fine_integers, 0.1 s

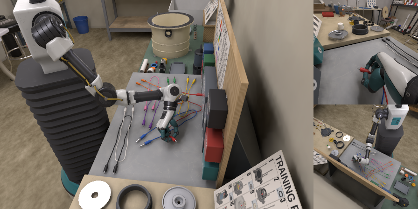R 392 -518 818, 16 -52 -84, -96 -29 0, 0, tips 17 36 105, 18 57 108, 7 44 63, -10 41 57, -22 41 52. Base. Camera 123 -1119 1583, 25 73 -64, 93 -36 -5
39230,-51837,81780,21936,-16184,6437,46,1692,3550,10528,1836,5744,10810,663,4448,6304,-1004,4117,5686,-2160,4103,5162,0,0,0

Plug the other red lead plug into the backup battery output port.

37924,-53887,86399,22574,-14707,7103,0,1899,4949,9779,2138,4245,9861,664,4489,6225,-1058,4168,5593,-2156,4193,5085,10,0,1
